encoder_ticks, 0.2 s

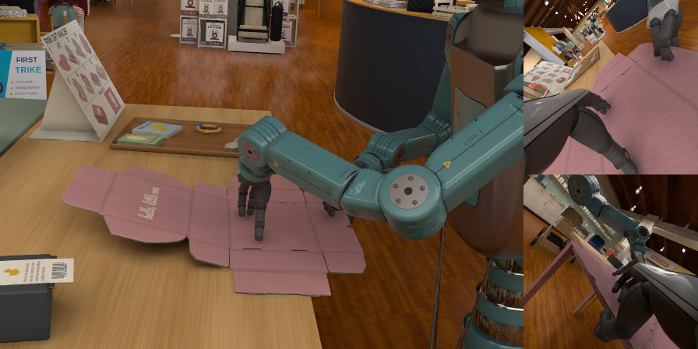R joints 0 38 -39 128 13 -27 10, 367 -55 775, 35 37 -86, 59 62 51, 22, tips 17 21 106, 17 73 108, 6 43 74. L joints 55 15 -46 78 65 -72 -41, 536 21 796, 1 -3 -100, -18 98 -3, 96, tips 15 14 122, 21 -105 124, 4 -105 126. Torso joints 246. Base. Camera 578 1314 1310, -4 -95 -31, -100 2 6
2054,2483,1602,3506,2191,1743,2159,22,17,21,106,17,73,108,6,43,74,2679,2217,1520,2938,2791,1232,1586,96,15,14,122,21,-105,124,4,-105,126,246,0,0,2048

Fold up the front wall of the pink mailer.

2176,2570,1541,3520,2318,1751,2146,22,16,21,106,16,73,108,6,43,74,2685,2208,1509,2921,2782,1225,1589,96,15,13,123,21,-106,124,3,-111,125,246,0,0,2048
